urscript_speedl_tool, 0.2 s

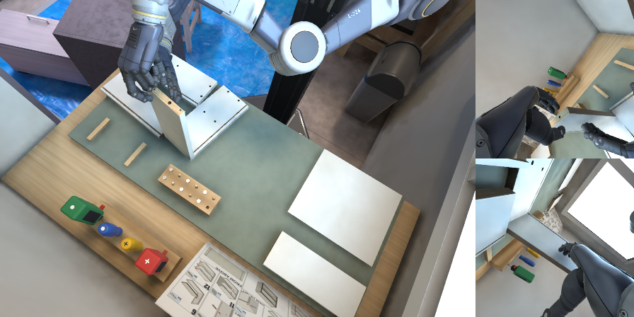R -198 640 413, -56 5 -83, 83 1 -56, 96, tips 15 -28 114, 21 121 115, 3 121 115, -13 123 112, -29 118 91. L -149 522 361, 27 94 -21, 62 0 78, 34, tips 15 -22 125, 24 -71 125, 7 -71 126, -10 -40 66, -21 -39 60. Base. Camera 840, 7 93 35, 100 -7 0

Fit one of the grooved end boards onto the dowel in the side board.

speedl(in_tool([0.000, 0.000, 0.000, 0.00, 0.00, 0.00]), a=5) # right
rq_move(0) # right
set_thumb([0.000, 0.000, 0.000]) # right
set_index([0.000, 0.000, 0.000]) # right
set_middle([0.000, 0.000, 0.000]) # right
set_ring([0.000, 0.000, 0.000]) # right
set_little([0.000, 0.000, 0.000]) # right
speedl(in_tool([0.052, 0.004, 0.056, 0.07, -0.02, 0.18]), a=5) # left
rq_move(166) # left
set_thumb([0.000, 0.000, 0.000]) # left
set_index([0.000, 0.000, 0.000]) # left
set_middle([0.000, 0.000, 0.000]) # left
set_ring([0.000, 0.000, 0.000]) # left
set_little([0.000, 0.000, 0.000]) # left
set_base([0.000, 0.000, 0.00])
